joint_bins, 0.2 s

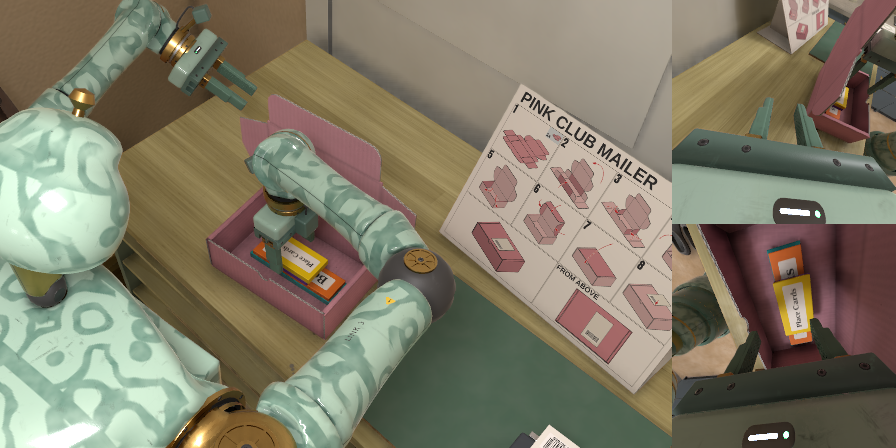R joints 87 3 -93 82 114 -103 21, 447 44 100, 1 -1 -100, 100 0 1, 70. L joints 59 35 -23 54 131 -105 -41, 611 283 181, 23 -83 -51, -96 -27 0, 30. Torso joints 384. Base. Camera -123 -482 1118, 50 38 -78, 61 -79 0

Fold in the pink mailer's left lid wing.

131 149 123 168 127 130 147 162 128 128 128 128 128 128 128 71 128 128 128 128
